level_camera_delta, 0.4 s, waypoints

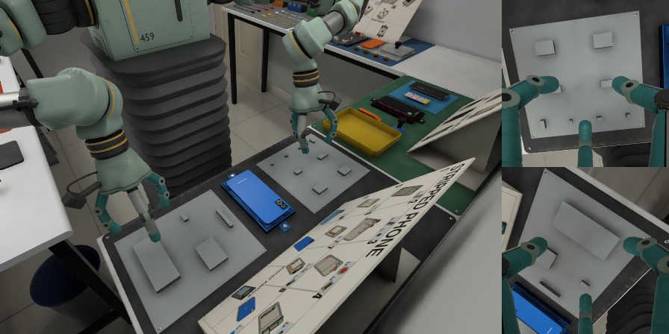R -201 427 289, 18 95 -26, -60 32 73, 98, tips 0 -57 147, 49 28 147, -49 29 147. L 162 430 541, 19 94 -27, -49 -15 -86, 70, tips 0 43 145, 37 -22 146, -37 -22 146. Base. Camera 517, 1 70 72, 100 -1 0

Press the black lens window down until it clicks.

R500500501500500500501t500500500i500501500m500500500 L527497564504499497499t500500500i500500500m500500500 B500500500
